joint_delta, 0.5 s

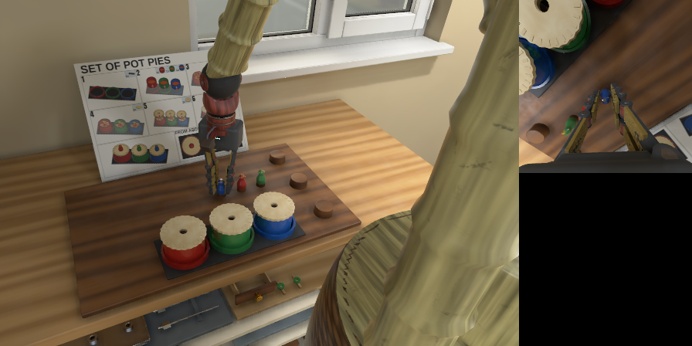R joints -13 34 52 63 0 31 47, 624 134 47, 1 0 -100, 55 83 0, 23. Torso joints 428. Base. Camera -113 337 651, 74 -31 -59, -34 -94 6

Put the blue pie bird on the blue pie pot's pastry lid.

R510379513592501515490497 B500500500
